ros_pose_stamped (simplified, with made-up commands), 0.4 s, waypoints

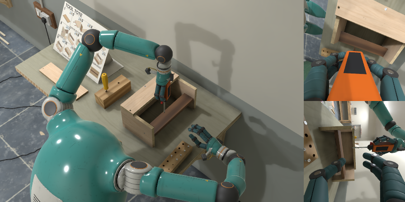R 450 -196 156, -3 100 2, -1 -2 100, 41, tips 0 -30 145, 12 28 147, -12 28 147. L 457 -20 279, -1 -1 -100, 95 32 -1, 35, tips 0 26 145, 12 -26 146, -12 -26 146. Base. Camera -418 -827 1605, 46 47 -76, 69 -73 -3
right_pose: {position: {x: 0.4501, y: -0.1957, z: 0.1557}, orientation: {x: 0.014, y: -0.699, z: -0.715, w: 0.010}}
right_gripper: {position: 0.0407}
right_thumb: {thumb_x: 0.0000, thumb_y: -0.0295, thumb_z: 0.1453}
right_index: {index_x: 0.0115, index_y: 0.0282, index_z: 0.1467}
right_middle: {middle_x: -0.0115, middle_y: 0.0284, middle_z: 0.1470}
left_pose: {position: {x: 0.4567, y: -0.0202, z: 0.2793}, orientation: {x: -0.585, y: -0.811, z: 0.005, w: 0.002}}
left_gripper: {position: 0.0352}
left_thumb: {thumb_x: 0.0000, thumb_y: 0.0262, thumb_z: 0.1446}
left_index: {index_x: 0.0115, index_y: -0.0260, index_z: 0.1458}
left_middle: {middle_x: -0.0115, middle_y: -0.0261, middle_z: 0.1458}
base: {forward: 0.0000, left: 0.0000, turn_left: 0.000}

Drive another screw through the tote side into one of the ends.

right_pose: {position: {x: 0.4490, y: -0.1952, z: 0.1555}, orientation: {x: 0.016, y: -0.701, z: -0.713, w: 0.008}}
right_gripper: {position: 0.0408}
right_thumb: {thumb_x: 0.0000, thumb_y: -0.0297, thumb_z: 0.1461}
right_index: {index_x: 0.0115, index_y: 0.0283, index_z: 0.1467}
right_middle: {middle_x: -0.0115, middle_y: 0.0285, middle_z: 0.1470}
left_pose: {position: {x: 0.4562, y: -0.0197, z: 0.2800}, orientation: {x: -0.585, y: -0.811, z: 0.005, w: 0.002}}
left_gripper: {position: 0.0199}
left_thumb: {thumb_x: 0.0000, thumb_y: -0.0098, thumb_z: 0.1273}
left_index: {index_x: 0.0115, index_y: 0.0026, index_z: 0.1355}
left_middle: {middle_x: -0.0115, middle_y: 0.0024, middle_z: 0.1354}
base: {forward: -0.0091, left: 0.0119, turn_left: -0.116}
